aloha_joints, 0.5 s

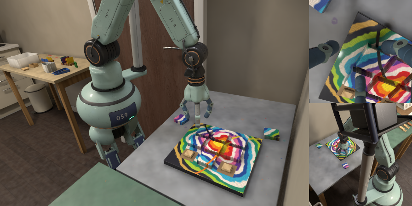R joints -21 27 118 -6 27 11, 388 160 74, 1 0 -100, 96 27 1, 67, tips 0 -42 147, 36 20 147, -36 21 146. Torso joints 279. Base. Camera 856 -335 525, -74 48 -48, 59 80 -11
[-0.373, 0.475, 2.052, -0.107, 0.479, 0.193, 0.47, 0.000, -0.042, 0.147, 0.036, 0.020, 0.147, -0.036, 0.021, 0.146, 0.279, 0.000, 0.000, 0.000]

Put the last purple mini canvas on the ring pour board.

[-0.504, 0.404, 2.332, -0.226, 0.289, -0.034, 0.47, 0.000, -0.042, 0.147, 0.036, 0.020, 0.147, -0.036, 0.021, 0.146, 0.279, 0.000, 0.000, 0.000]
